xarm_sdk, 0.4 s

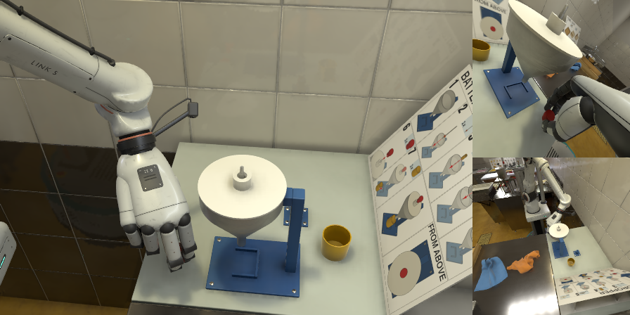R 506 129 909, 3 -5 -100, 36 -93 6, 21, tips 22 45 176, 34 87 178, 8 88 178, -14 58 84, -30 58 76. Base. Camera 623 -410 1621, -1 74 -67, 100 0 -1
arm.set_servo_cartesian([505.6, 129.1, 908.9, 176.8, -0.5, 21.5])
arm.set_gripper_position(133)
arm.move_thumb(21.7, 44.6, 176.1)
arm.move_index(33.7, 86.9, 177.9)
arm.move_middle(8.4, 87.6, 177.7)
arm.move_ring(-13.6, 57.5, 84.3)
arm.move_little(-30.1, 57.5, 76.1)
base.move(0.0, 0.0, 0.0)

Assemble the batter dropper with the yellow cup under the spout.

arm.set_servo_cartesian([504.8, 129.0, 1006.8, 176.7, -0.4, 21.4])
arm.set_gripper_position(37)
arm.move_thumb(24.7, 74.7, 166.2)
arm.move_index(31.7, 72.9, 172.8)
arm.move_middle(8.5, 72.6, 171.7)
arm.move_ring(-14.1, 59.6, 80.5)
arm.move_little(-30.1, 58.5, 73.1)
base.move(0.0, -0.2, 0.0)
